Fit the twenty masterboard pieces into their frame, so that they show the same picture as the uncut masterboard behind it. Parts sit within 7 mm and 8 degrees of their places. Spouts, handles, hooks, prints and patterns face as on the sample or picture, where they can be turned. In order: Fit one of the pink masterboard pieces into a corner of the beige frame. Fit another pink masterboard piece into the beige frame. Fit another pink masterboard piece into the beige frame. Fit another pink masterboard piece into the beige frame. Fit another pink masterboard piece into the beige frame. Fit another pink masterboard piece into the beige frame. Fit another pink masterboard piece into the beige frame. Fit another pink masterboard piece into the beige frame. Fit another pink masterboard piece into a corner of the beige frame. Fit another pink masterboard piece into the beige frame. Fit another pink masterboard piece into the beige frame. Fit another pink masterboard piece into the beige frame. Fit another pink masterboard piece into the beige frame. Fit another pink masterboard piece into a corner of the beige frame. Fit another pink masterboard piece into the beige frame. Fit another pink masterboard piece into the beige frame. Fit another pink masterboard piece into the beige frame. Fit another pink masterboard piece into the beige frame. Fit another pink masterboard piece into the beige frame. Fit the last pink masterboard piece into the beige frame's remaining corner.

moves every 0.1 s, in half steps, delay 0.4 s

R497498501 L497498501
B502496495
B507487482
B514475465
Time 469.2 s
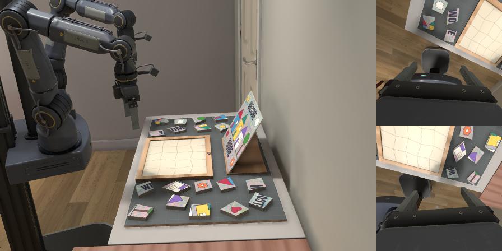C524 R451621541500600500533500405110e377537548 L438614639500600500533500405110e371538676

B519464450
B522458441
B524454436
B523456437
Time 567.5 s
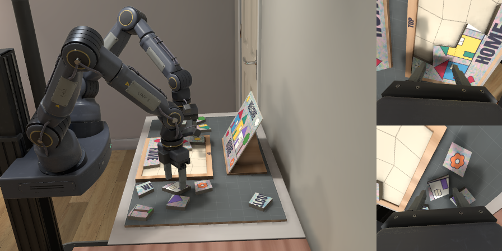C524 R483668523500600500559500420068e431554505 L490665601501600500401501485068e445557641

L540510600500486500500
L535516586500488500500
L525518566500490500500
L515514543
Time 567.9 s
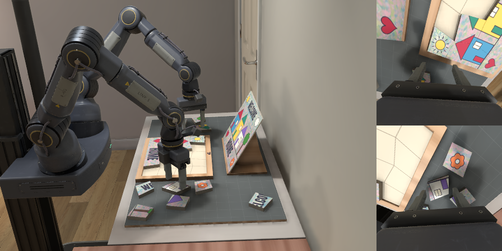C524 R483668523500600500559500420068e431554505 L499664622501600500403501475068e444557651

L507510520
L502504505501498498500
L499500502
hold
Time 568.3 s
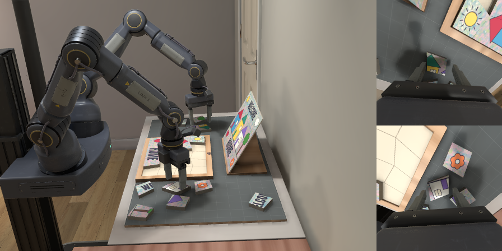C524 R483668523500600500559500420068e431554505 L507667639500600500406500466068e446562659

hold
hold
hold
L498498499
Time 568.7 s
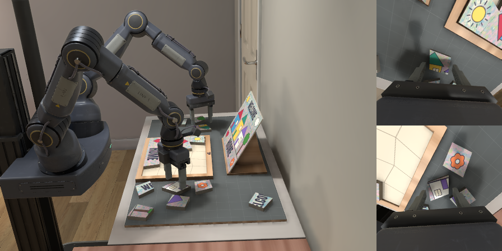C524 R483668523500600500559500420068e431553505 L507668641501600500406501465068e446563660

L499498497
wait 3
L497506501499500502500
L497514501
L497518501
L497518501502500501500
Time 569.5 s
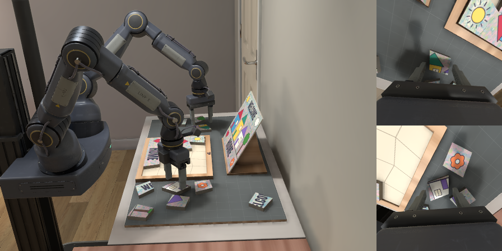C524 R483668523500600500559500420068e431554505 L507668640501600500406501466068e447563659

L497512501
L498506499
hold
hold
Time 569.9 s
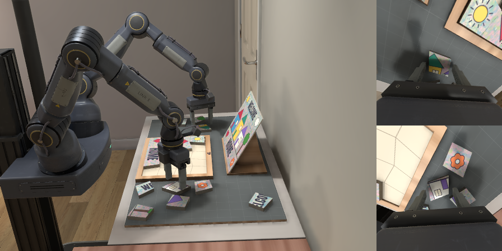C524 R483668523500600500559500420068e431554505 L507671640500600500406500466068e448564659

L498498499500500500497
hold
hold
hold
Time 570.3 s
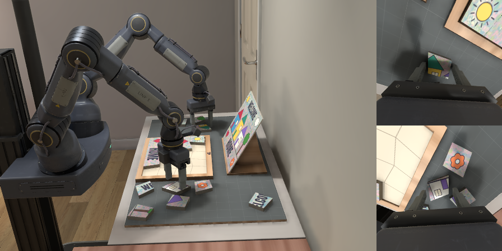C524 R483668523500600500559500420068e431554505 L507673640499600501406499466068e449565659

hold
L499498502500500500497
hold
L497498501498500499497
hold
L497498501500500500497
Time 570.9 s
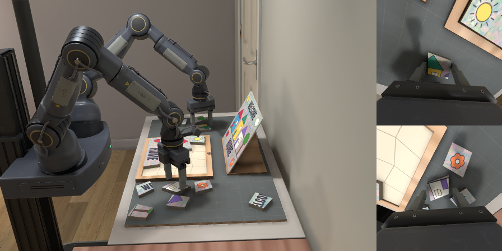C524 R483668523500600500559500420068e431554505 L507673640499600501406499466062e449565659

hold
L500500500500500500497
hold
hold
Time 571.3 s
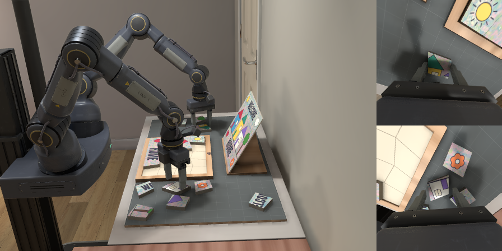C524 R483668523500600500559500420068e431554505 L507673640499600500406499466057e449565659

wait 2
L498490499
L497478498
L494466490501494498500
L491460475501484498500
L483462445500466500500
L473472416500450500500
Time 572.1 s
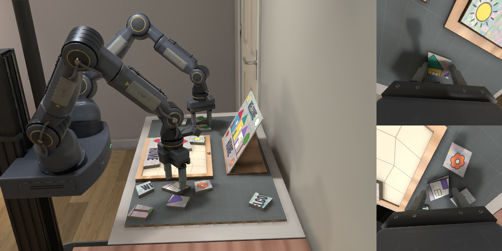C524 R483669523500600500559500420068e431554505 L507672640499600500406499466056e449565659

L469484396500438500500
L464494384500428500500
L462498383500426500500
L461500380500426500500
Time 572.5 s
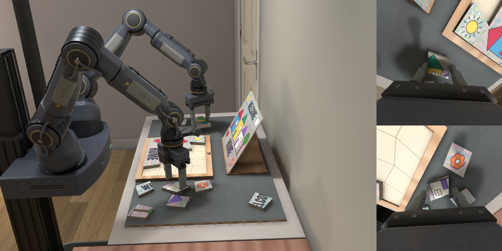C524 R483668524500600500559500420068e431554505 L505665634500600500412500453056e445560655

L463502381500426500500
L465506387500428500500
L469510403500438500500
L474512424498452499500
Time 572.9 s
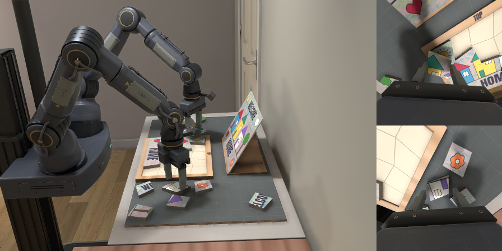C524 R483668523500600500559500420068e431554505 L498663609500600501446500416056e444556639

L484510455498470499500
L493504480498484499500
L497502494
hold
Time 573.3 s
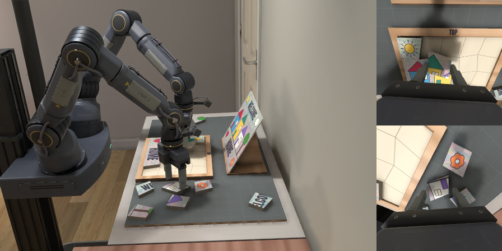C524 R483669523500600500559500420068e431554505 L491664585499600501496501400056e442556620

hold
hold
hold
hold
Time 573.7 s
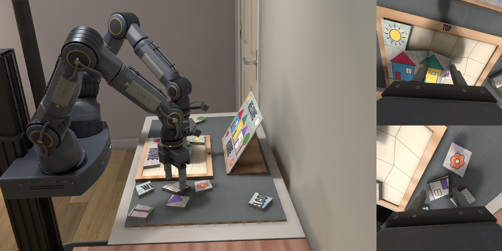C524 R483669523500600500559500420068e431554505 L489666578500600500511500401056e441557614

L498498503
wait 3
L496504503
L495508504499498502500
L495512504
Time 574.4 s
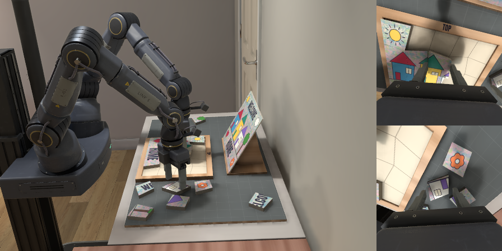C524 R483669523500600500559500420068e431554505 L489666578500600500511500401056e441557615

L499512502
L496510503
L495506504
hold
L497502505500500500508
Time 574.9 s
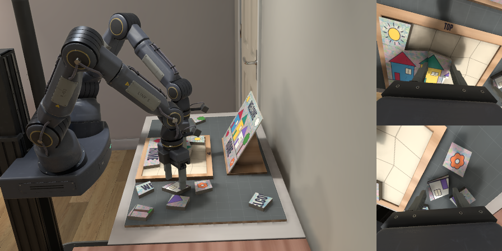C524 R483669523500600500559500420068e431554505 L488668579499600500512500401056e442558615

hold
hold
L497498501
hold
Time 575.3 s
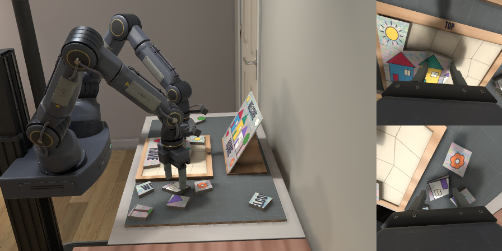C524 R483669523500600500559500420068e431554505 L488670579499600500512500401056e442558614

hold
hold
hold
L499492502
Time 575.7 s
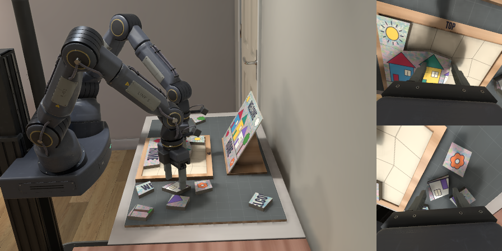C524 R483669523500600500559500420068e431554505 L488670579499600500512500401064e442558614

L500482504499500497496
L504474521499502497500
L513472542501504498500
L527478570501506498500
L539484590500508496500
L553492603500508496500
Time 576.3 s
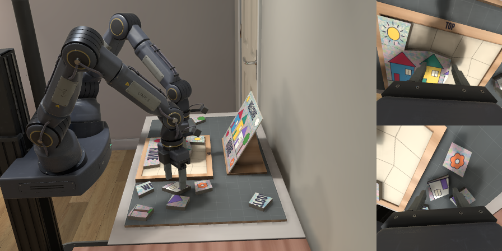C524 R483669523500600500559500420068e431554505 L488668579500600500512500401064e441557615

L560498602500508496500
L567498601501508494500
L571498594501508494500
L577500593501510494500
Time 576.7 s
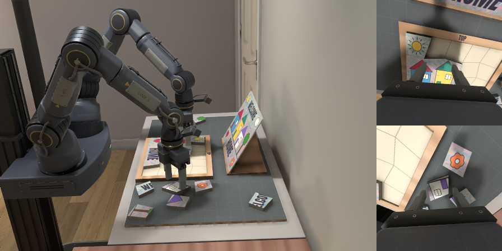C524 R483669523500600500559500420068e431554505 L494664593502600500507500400064e441554624

L580500590501510494500
L581498584499508493500
L583498585498508495500
L586500584500508496500
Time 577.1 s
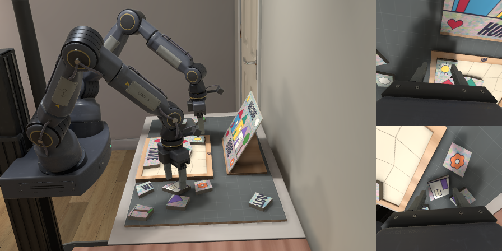C524 R483668523500600500559500420068e431554505 L509663615505600500501500400060e446558636

L588502585501510494500
L583506581499510493500
L578510578499508493500
L569514570501506494500
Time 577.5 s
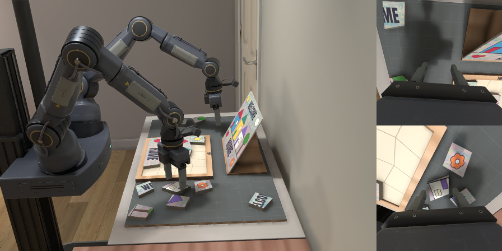C524 R483668523500600500559500420068e431553505 L527663634509600499494500400060e454567645

L554516555500506496500
L532512534
L514508517
hold
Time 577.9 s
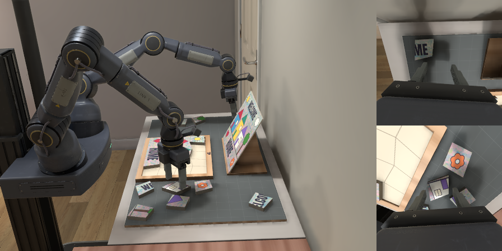C524 R483668523500600500559500420068e431553505 L546665652513599498487500401060e463585652

hold
L497498501501500498500
L497498501
hold
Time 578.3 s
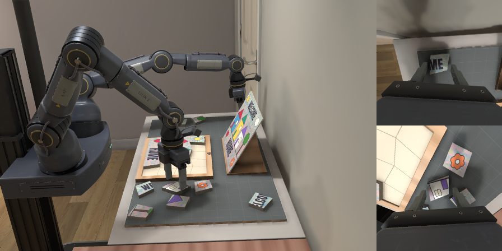C524 R483668524500600500559500420068e431553505 L554668660514599497484500401060e468602653

hold
hold
L497498498
hold
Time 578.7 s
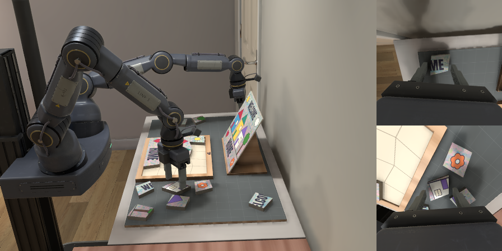C524 R483668523500600500559500420068e431553505 L554669661514599498484500401060e468602653

L497498498
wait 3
R497506501
R496512503
R496516503
R496516503
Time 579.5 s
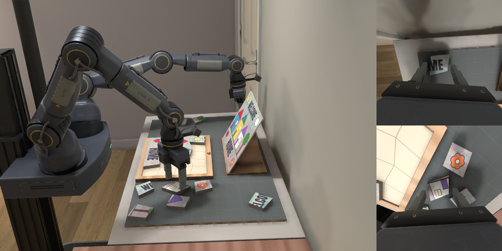C524 R483668523500600500559500420068e431553505 L554668660515599498484500401060e468602653

R497510501
R498504499
R498502499
hold
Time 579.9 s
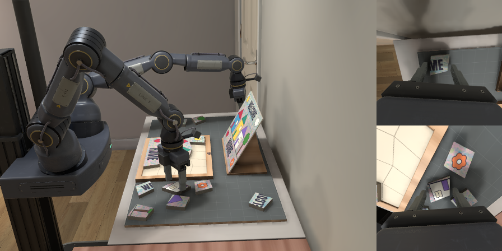C524 R483671524500600500559500420068e433554505 L554668660515599498484500401060e468602653

hold
R497498501500502500497
hold
hold
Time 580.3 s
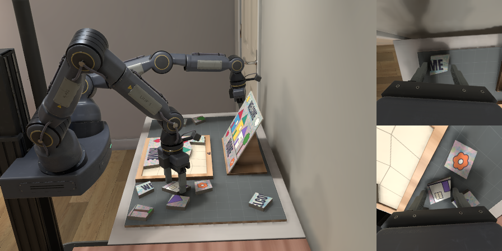C524 R483673524500600500559500420068e434555506 L554669660515599498484500401060e468602653

hold
R500498500500498500497
hold
R497500501500500500497
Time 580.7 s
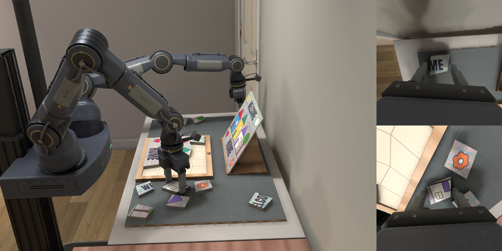C524 R483673524500600500559500419068e434555506 L554669660515599498484500401060e468602653

hold
R498498499500500500497
R498498499
R498498499500500500497
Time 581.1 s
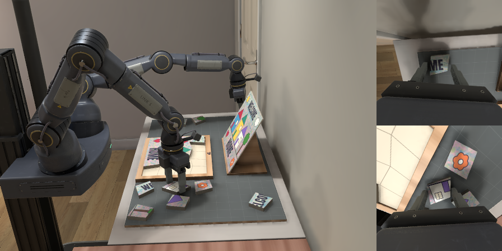C524 R483673524500600500559500420062e434555506 L554669660515599498484500401060e468602653

hold
hold
hold
R499500502
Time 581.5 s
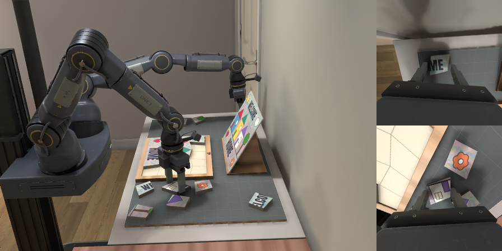C524 R483673524500600500559500419057e434555506 L554669660515599498484500401060e468602653

R498500503
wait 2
R497488501
R497478501
R497466505498492499500
R496460511498480499500
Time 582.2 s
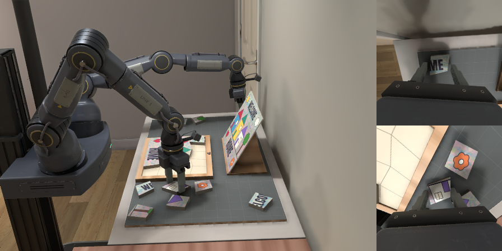C524 R483673524500600500559500419057e434555506 L554669660515599498484500401060e468602653

R494462527500460500500
R493472537502440501500
R491484545500424500500
R487494552500412500500
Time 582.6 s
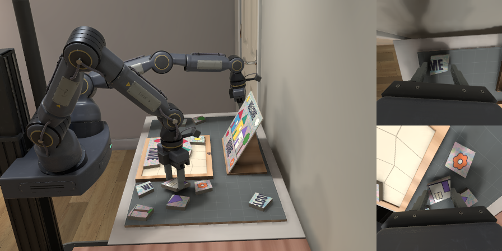C524 R482669525500600500561500421057e431553506 L554669660515599498484500401060e468602653

R488498555500410500500
R489500553500412500500
R488500555502410501500
R488498555502410501500
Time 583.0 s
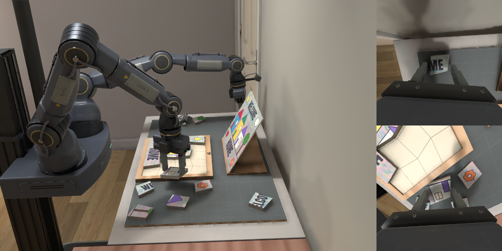C524 R481663532500600500588500453057e429552506 L554669660515599498484500401060e468602653

R489498553500410500500
R489500553501410498500
R487504552502414501500
R487506552502416501500
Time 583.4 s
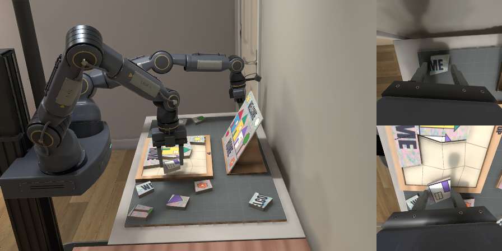C524 R479663544500600500598501520057e432554506 L554669660515599498484500401060e468602653

R490508543501428498500e532526504
R492510535501442498500e528524504
R494510519500466500500
R496508511500482500500
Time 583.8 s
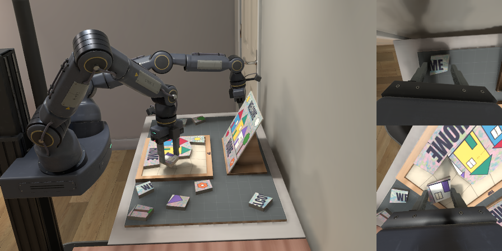C524 R477663556499600500563501578057e437557508 L554669660515599498484500401060e468602653

hold
hold
hold
hold
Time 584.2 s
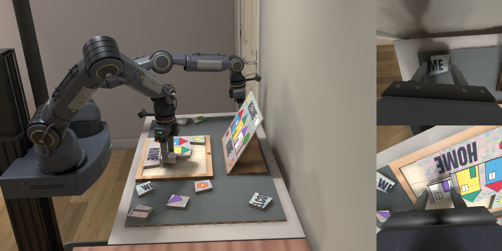C524 R475665564500600500525500597057e442561509 L554669660515599498484500401060e468602653

R497504498
R497510498
R497512498
R498512499
R497510501
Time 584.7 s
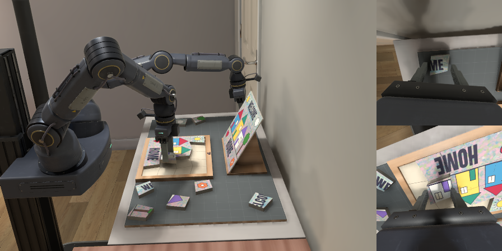C524 R475666564500600500522500598057e443562509 L554669660515599498484500401060e468602653

R495506504
R494504503
R494502503500500500508
hold
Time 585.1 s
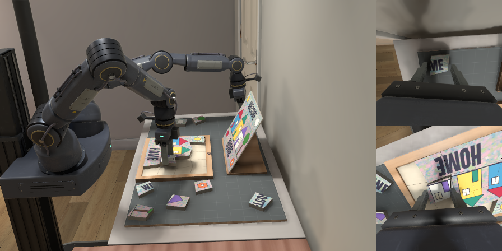C524 R475669564500600500522500598057e444563510 L554669660515599498484500401060e468602653

hold
hold
hold
hold
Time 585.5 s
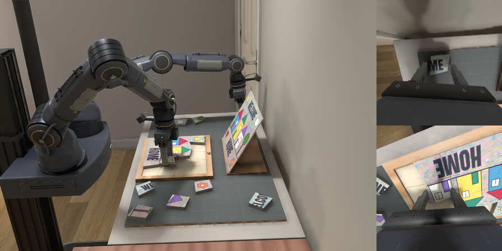C524 R474670565500600500522500598058e445563510 L554669660515599498484500401060e468602653

R498492499
R496482495501502498500
R488474480501514498500
R482472458500530500500
R469480428500552500500
R457488401500572500500
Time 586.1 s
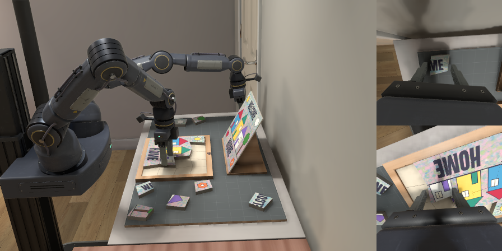C524 R474669565500600500522500597065e445563510 L554669660515599498484500401060e468602653

R451500390500582500500
R451508390500584500500
R456516402499574502500
R465518423499556502500
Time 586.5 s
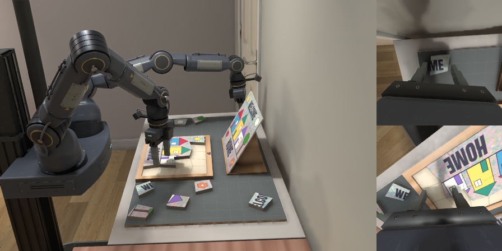C524 R469664553500600500551500586065e435556505 L554669660514599498484500401060e468602653

R477516451500536500500
R488510477500518500500
R495504493
hold
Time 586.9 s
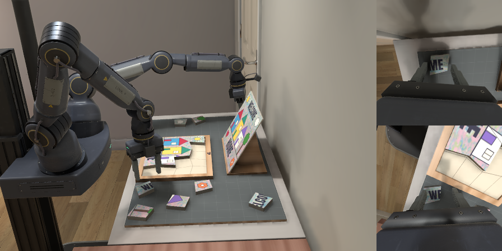C524 R459666531500600500590500544065e419549499 L554668660515599498484500401060e468602653

hold
R497506501
R497512501498500499500
R497516501
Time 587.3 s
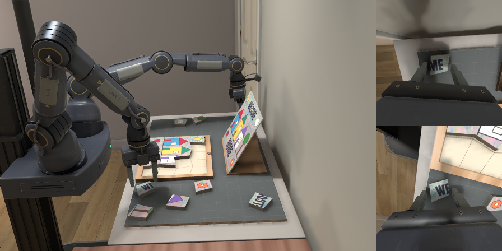C524 R457668526500600500595500532065e416549498 L554669660515599498484500401060e468602653

R499516502
R499512502
R498506499
hold
hold
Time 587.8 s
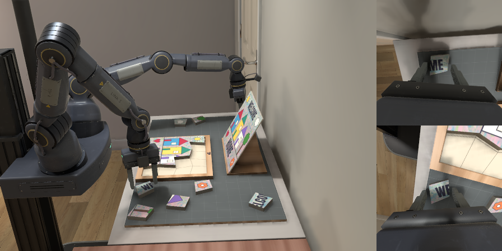C524 R457671526500600500595500532065e418550498 L554669660515599498484500401060e468602653

R500498500500500500497
hold
hold
hold
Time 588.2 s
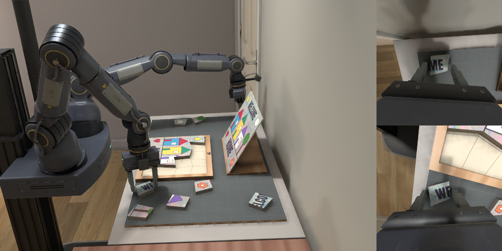C524 R457673526500600500595500533065e420551498 L554669660515599498484500401060e468602653

R497500501500500500497
hold
R497498501500500500497
hold
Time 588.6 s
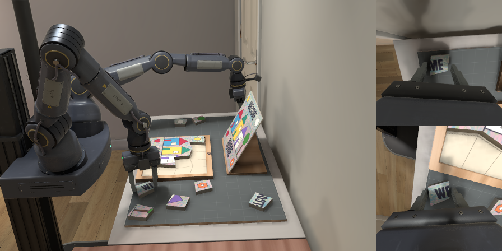C524 R457673526500600500595500533062e420551498 L554668660515599498484500401060e468602653

R498498499500500500497
hold
R498500499500500500497
hold
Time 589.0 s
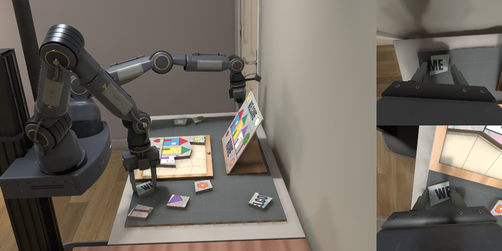C524 R457673526500600500595500533056e420551498 L554669660515599498484500401060e468602653

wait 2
R497490501
R499478502
R506466510500508500500
R514460524500522500500
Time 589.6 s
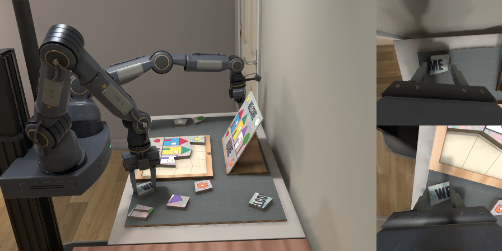C524 R457673526500600500595500533052e420551498 L554669660515599498484500401060e468602653

R532462550500544500500
R549472573500566500500
R563486592500584500500
R570496601501592498500
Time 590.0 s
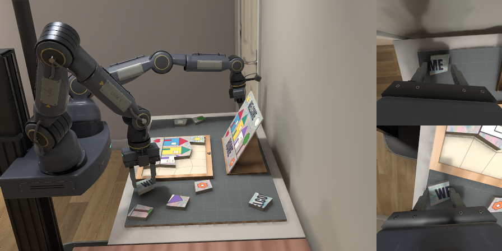C524 R458669526500600500595500530052e417549499 L554668660515599498484500401060e468602653

R572500606499596497500
R572500606498598499500 L496496500
R572498606501600498500
R572498606501600498500e556532588
